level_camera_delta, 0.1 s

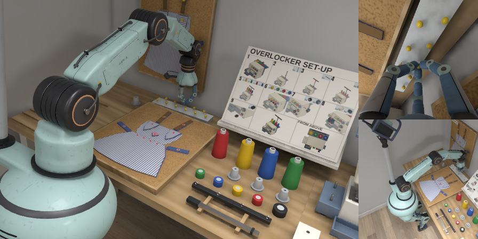R 85 637 1309, 2 100 2, 53 -3 85, 5, tips 0 -9 147, 10 6 146, -9 5 146. Base. Camera 668, 5 49 87, 100 -9 0

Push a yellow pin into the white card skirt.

R500501499500500500495t500510495i490493494m511494494 B500500500
